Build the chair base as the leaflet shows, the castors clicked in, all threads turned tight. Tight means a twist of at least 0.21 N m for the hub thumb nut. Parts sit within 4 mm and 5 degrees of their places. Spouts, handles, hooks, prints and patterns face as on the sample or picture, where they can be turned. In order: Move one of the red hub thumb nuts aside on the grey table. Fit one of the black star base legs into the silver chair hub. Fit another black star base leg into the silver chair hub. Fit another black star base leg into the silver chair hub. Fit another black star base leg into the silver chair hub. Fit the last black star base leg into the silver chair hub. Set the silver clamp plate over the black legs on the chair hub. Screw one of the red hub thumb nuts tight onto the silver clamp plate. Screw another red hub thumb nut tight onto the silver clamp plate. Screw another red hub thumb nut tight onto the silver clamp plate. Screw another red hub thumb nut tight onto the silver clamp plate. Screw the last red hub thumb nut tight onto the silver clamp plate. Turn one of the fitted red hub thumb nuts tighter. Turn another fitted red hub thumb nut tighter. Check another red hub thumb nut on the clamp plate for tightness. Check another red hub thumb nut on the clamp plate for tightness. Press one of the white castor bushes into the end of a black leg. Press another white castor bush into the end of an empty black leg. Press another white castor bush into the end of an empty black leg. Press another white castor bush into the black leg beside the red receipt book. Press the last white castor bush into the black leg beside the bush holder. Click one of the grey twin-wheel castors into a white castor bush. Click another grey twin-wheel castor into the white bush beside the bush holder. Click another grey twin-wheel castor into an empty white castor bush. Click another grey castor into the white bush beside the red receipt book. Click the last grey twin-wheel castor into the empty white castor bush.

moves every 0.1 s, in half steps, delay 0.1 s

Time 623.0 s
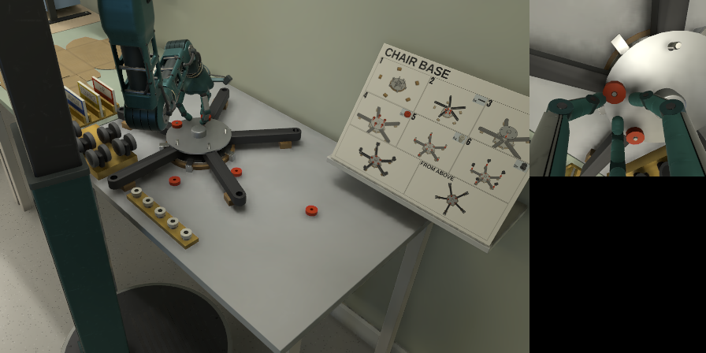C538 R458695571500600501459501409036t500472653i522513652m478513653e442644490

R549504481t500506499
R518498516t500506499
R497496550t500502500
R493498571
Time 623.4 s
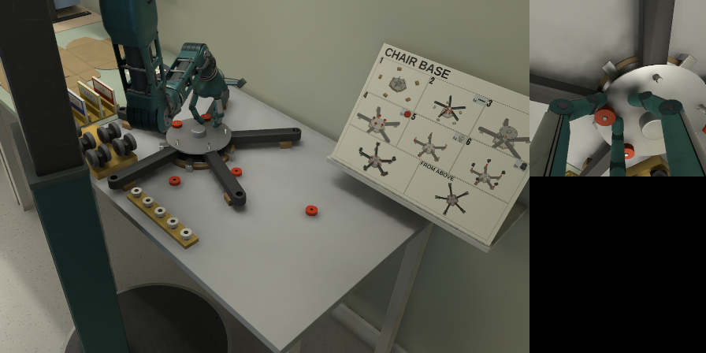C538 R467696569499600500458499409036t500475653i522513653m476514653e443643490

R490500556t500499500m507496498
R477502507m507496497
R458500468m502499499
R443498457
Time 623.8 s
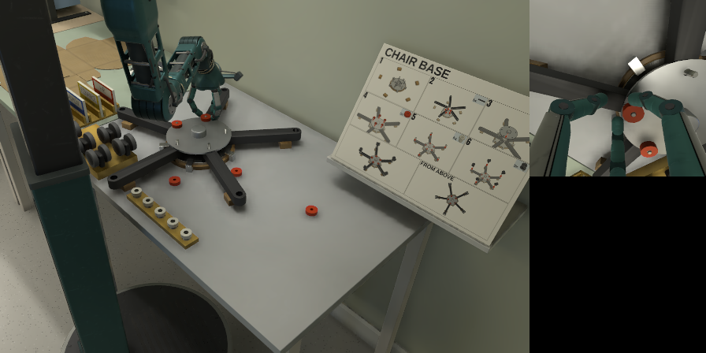C538 R464696579501600500459500409035t500475653i524514653m478513652e444642497

R459498464i495497498
R509500477i494497498
R547504479i498499499
R563504471
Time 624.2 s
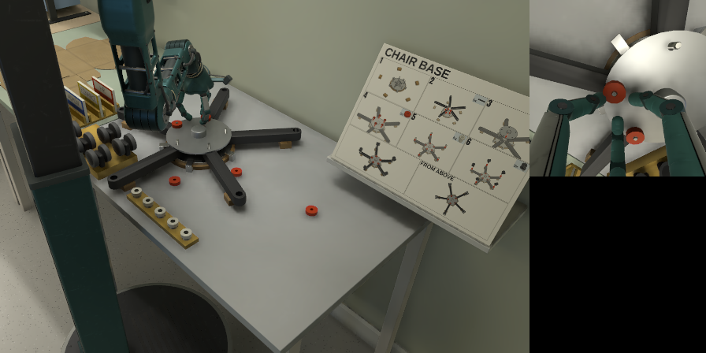C538 R458695571500600501459501409036t500472653i522513652m478513652e442644490

R549504479t500506498i501500500
R518498514t500506498
R490496537t500502499
R474498530t500500501
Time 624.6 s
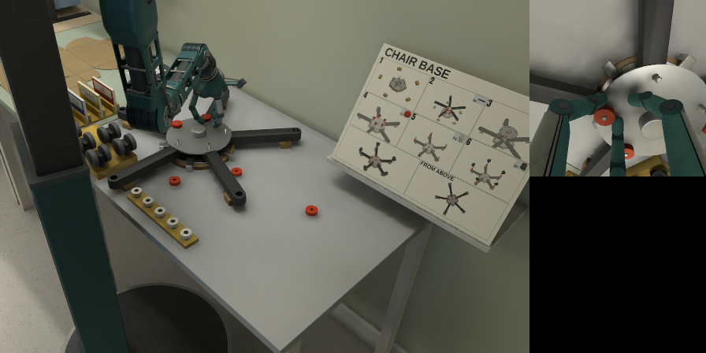C538 R467696569499600500458500409035t500475652i522513652m476514653e443643490

R479500517t500499501
R491502504m503498499
hold
Rm500500501
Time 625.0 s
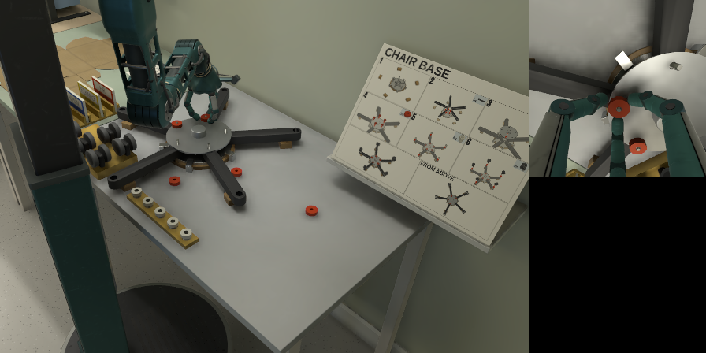C538 R463696574500600500458500409035t500475653i522513652m478513652e443643492

R500498498m500500501
hold
hold
R498500502m500500499
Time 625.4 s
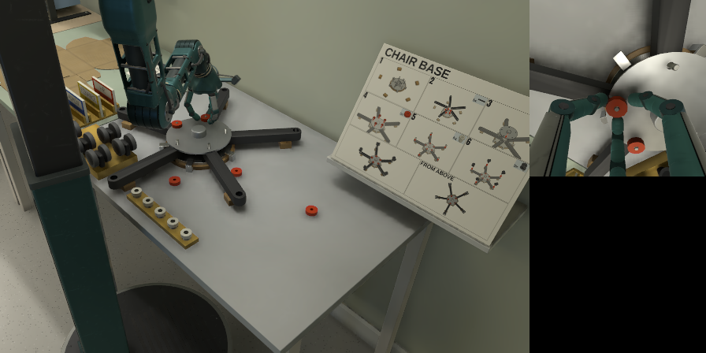C538 R463696573500600500458500409035t500475653i522513652m478513653e443643492

hold
hold
hold
hold
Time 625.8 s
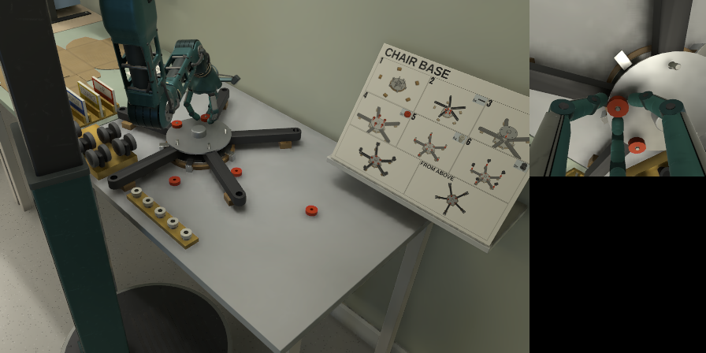C538 R463696573500600500458500409034t500475653i522513652m478513652e443643492

Rt500503499i498499500m502499500
Rt500506499i493496500m507496500
R500500500t500505500i495497500m504498500
Rt500504500i496498500m501499500
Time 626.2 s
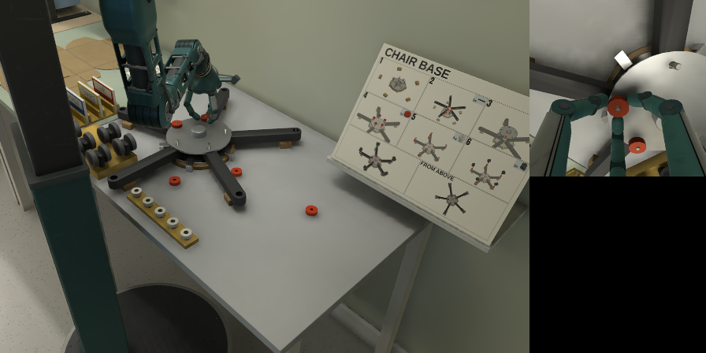C538 R463696573500600500458500409030t500477652i520512652m480512652e443643492

Rt500505498i492495496m508495496
Rt500517491i477487486m524486486
Rt500526484i467481475m534480475
R500500500
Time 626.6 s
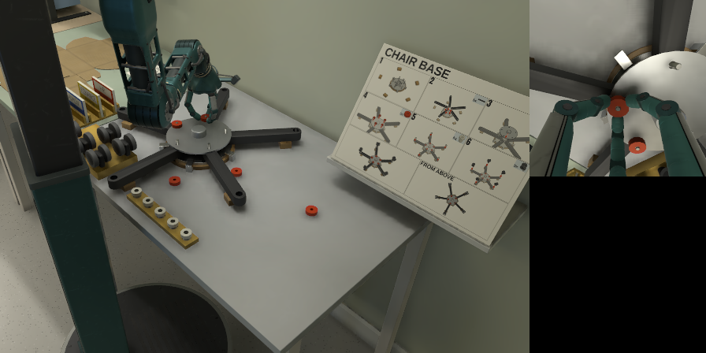C538 R463696573500600500458500409025t500480652i518511652m482510652e443643493

Rt500525485i467481475
Ri466481475
R500500500500506500500t500525485i466480474m533481475
R500500498500530500500
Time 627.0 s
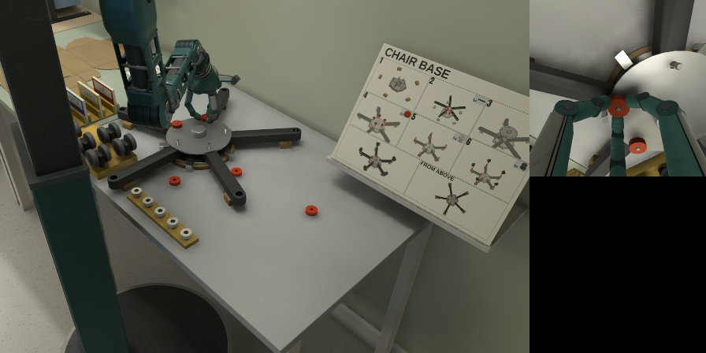C538 R463696573500600500458500409023t500481651i518511652m483510651e443643493

R500500498500556500500t500526484i464480472m534481473
R500500498500574500500t500528483i463479470m535480472
R500500498500584500500
R500500498500592500500
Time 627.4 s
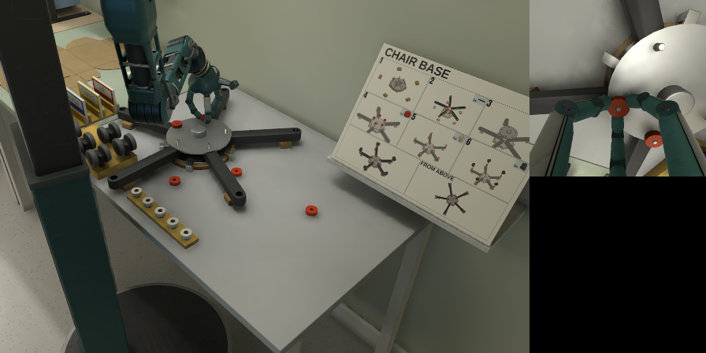C538 R463696573500600500424500435023t500481651i518511652m483510651e442643495

R500500498500596500500
R500500498500596500500
R498500498500592500500
R498498498500584500500
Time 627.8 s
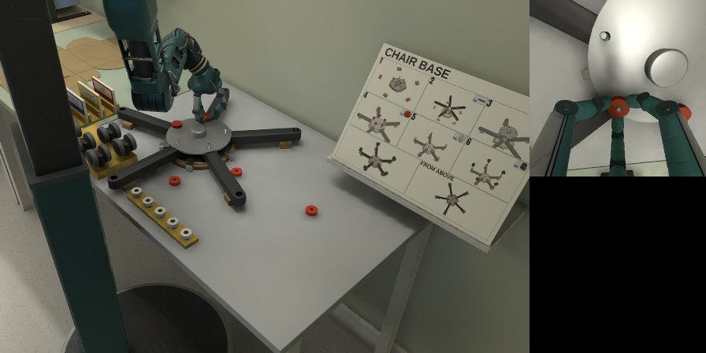C538 R463696573500600501400500498023t500481651i518510652m483510651e442640505

R498498500500576500500
R498498500498566500500
R498498500500554500500
R498498500500532502500
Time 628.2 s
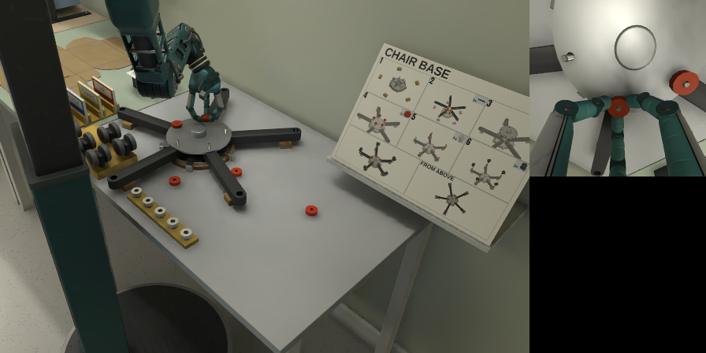C538 R463696573501600500413501549023t500481651i518511652m483510651e443637515

R498498500500512502500
hold
hold
Rt500527483m535481472
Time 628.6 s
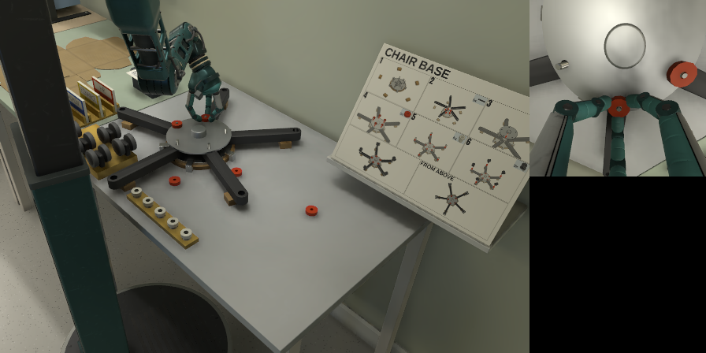C538 R463696573500600500418500557023t500481651i518511652m483510651e443636517

Rm535481472
Rm535481472
Rm535481472
R496498501m535481472
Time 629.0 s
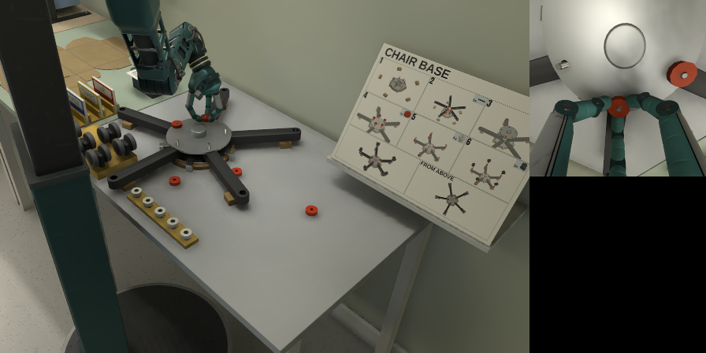C538 R463696573500600500418500557023t500481651i518511652m483510651e443636517

Rm535482472
Rt500526484i464480472m534482474
Rt500513494i481489490m518491491
Rt500499500i499500500m500500501
Ri501500500m499500500
Rt500499500i501500500m499501500
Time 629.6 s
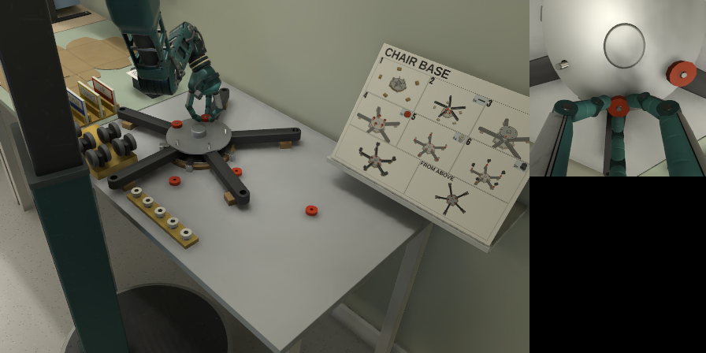C538 R463696573500600500418500557026t500479652i520511652m482511652e443636517

Rt500499499i501501499m499501499
Rt500498499i502501499m498501499
Rt500495500i504502500m496503500
Rt500494501
Rt500496501m497502501
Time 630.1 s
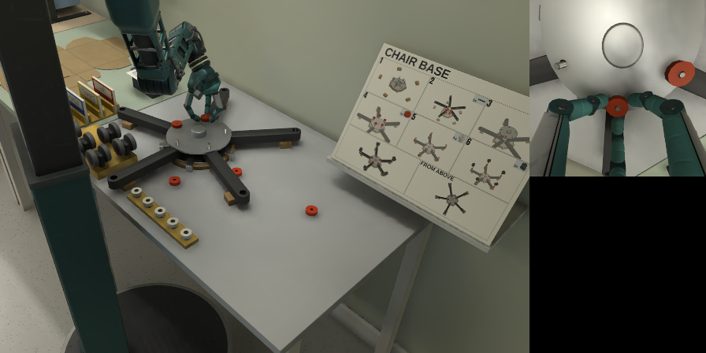C538 R463696573500600500418500557035t500475651i523513652m478513652e443636517

hold
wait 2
R500498500500496500500
R500494500500492500500
R500484500500484500500
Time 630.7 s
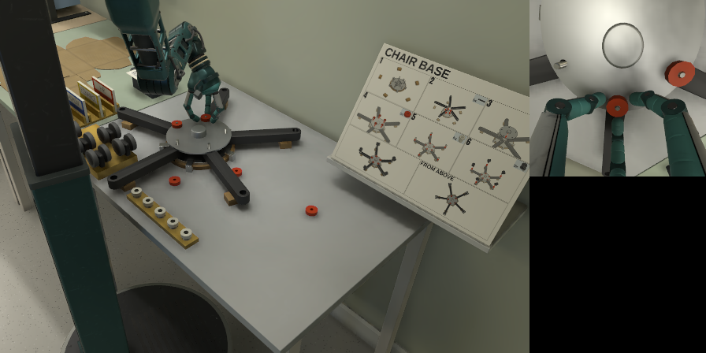C538 R463696573500600500417500556039t500472652i524514652m476514652e443636517

R500472500500474500500
R521466485502480500500
R553464461504496499500
R575472440504510499500
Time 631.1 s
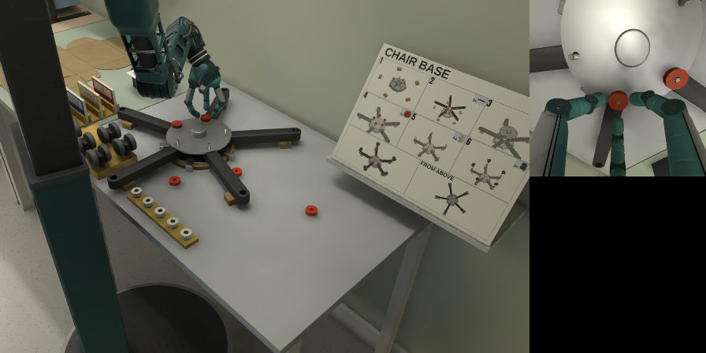C538 R464691572500600501410500544039t500472652i524514652m476514652e443637514

R581482433502518500500
R580492429500522500500
R577498425498524500500
R575502424496528501500
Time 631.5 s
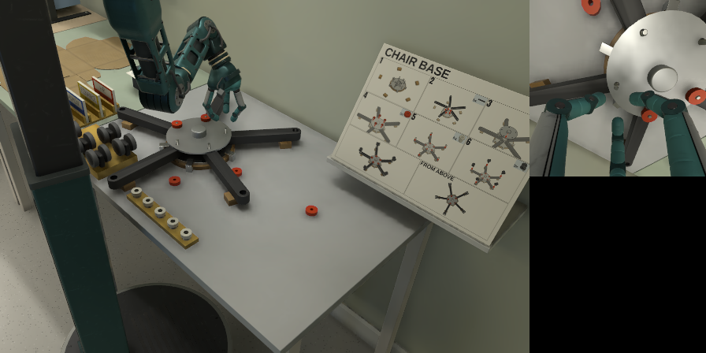C538 R481686559500600503415499553039t500472652i524514652m476514652e447640504

R573506422496530499500
R572508420498534498500
R569512417498536498500
R568514417498536500500
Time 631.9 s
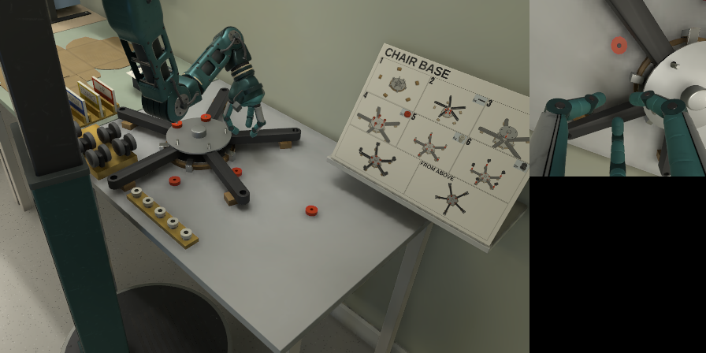C538 R497688542500600501429499571039t500472652i524514652m476514652e451642498

R566514418498536500500
R566516420500536498500
R566516420500536498500
R566516418498538498500
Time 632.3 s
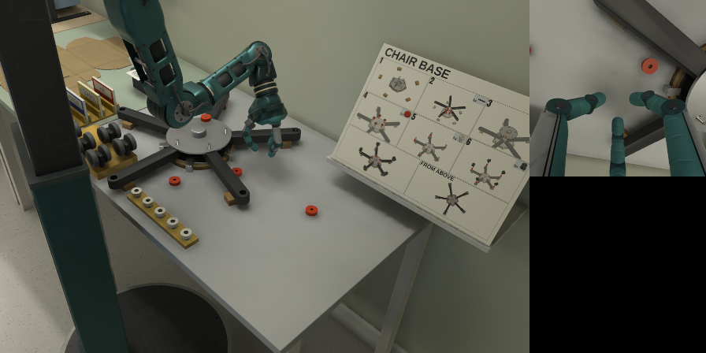C538 R511691524500600501451499587039t500472652i524514652m476514652e455642494

R567516415498538498500
R565518416498536498500
R565518416500536498500
R562518420500536500500
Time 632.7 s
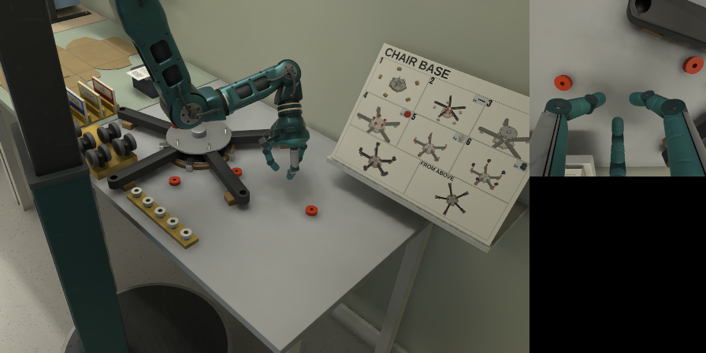C538 R525694506500600500476499597039t500472652i524514652m476514652e463640492

R559516425500534500500
R548512438498528498500
R535508453498520498500
R519504475498510498500
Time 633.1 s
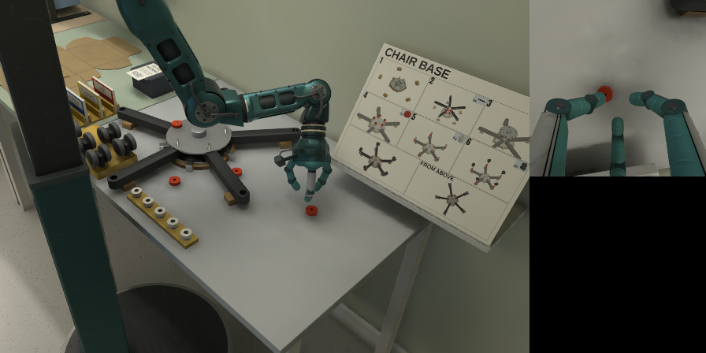C538 R537698490500600501501499600039t500472652i524514652m476514652e474637490

R506500490500504498500
hold
R498500500500500500500
hold
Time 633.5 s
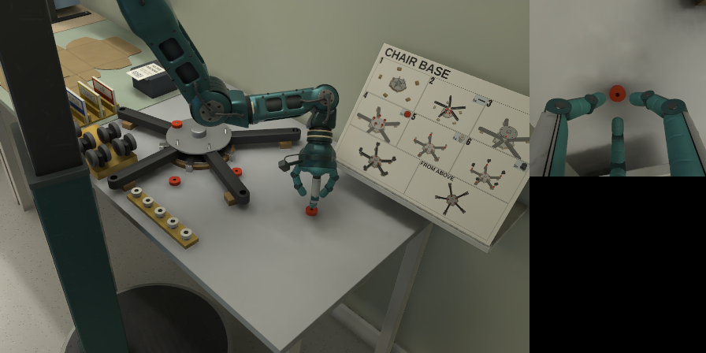C538 R540698487500600500506500600039t500472652i524514652m476514652e476636489

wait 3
R500500500
hold
hold
R500500498500496500500
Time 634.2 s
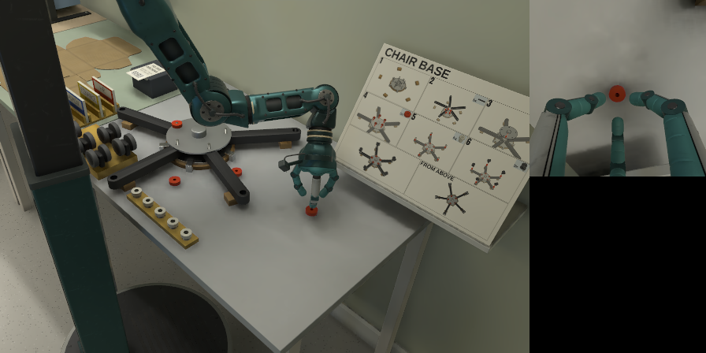C538 R540698487500600500506500600039t500472652i524514652m476514652e476636489

R500500498500490500500
R500504500500482500500
R500512502500476500500
R500532502500480500500
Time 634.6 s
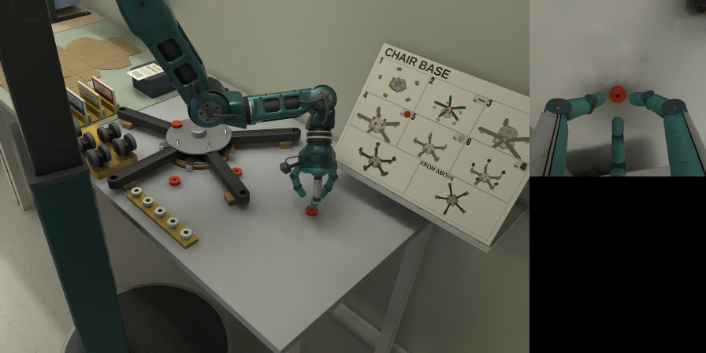C538 R540699487500600500496500600039t500472652i524514652m476514652e475636489

R500552500500488500500
R500550500
R500534500
R500516500
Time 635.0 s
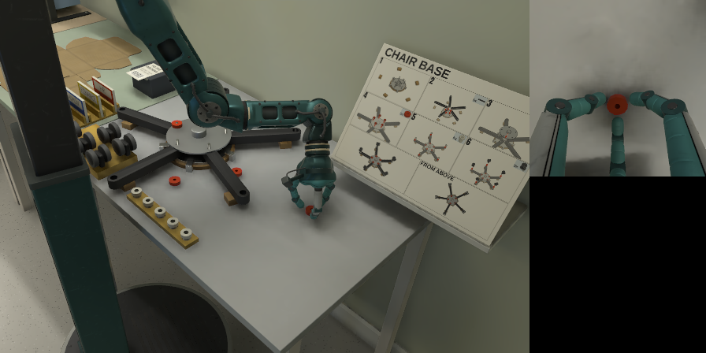C538 R540708487500600500488500599039t500472652i524514652m476514652e475636489

hold
hold
Rt500502500i498499500m502499500
Rt500507500i493496500m507496500
Rt500511500i490494500m510494500
